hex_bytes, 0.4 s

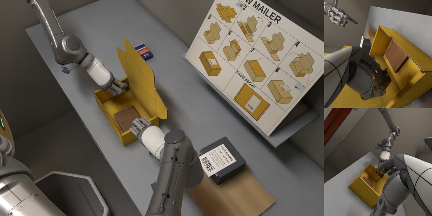R -59 798 437, -14 90 41, -62 -41 68, 104, tips 8 -16 130, 25 118 131, 7 119 132, -11 120 128. L -188 869 732, 50 81 31, -54 1 84, 30, tips 15 -27 134, 25 -73 135, 7 -74 136, -11 -67 132. Base. Camera 1772, -1 81 58, 100 2 0

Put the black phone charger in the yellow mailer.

7FF7FB8008008008000008008008008008008008008008008008008009437D09DC800800800D9D800800800800800800800800800800800800800800800
